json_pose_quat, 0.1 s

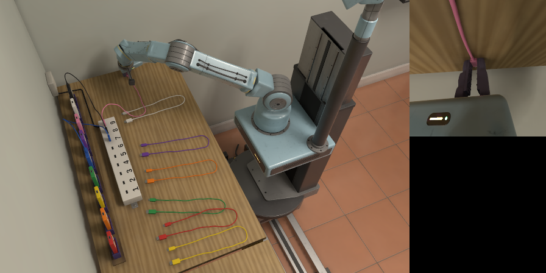R 566 -485 14, 8 -32 -94, 98 22 0, 11. Base. Camera 727 872 1303, -23 -55 -80, -93 38 0
{"arm": {"position": [0.566, -0.485, 0.014], "rotation": [0.133, 0.616, 0.770, -0.105], "gripper": 0.011}, "base": [0.000, 0.000, 0.000]}

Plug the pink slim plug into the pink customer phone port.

{"arm": {"position": [0.569, -0.485, 0.021], "rotation": [0.138, 0.611, 0.773, -0.105], "gripper": 0.000}}
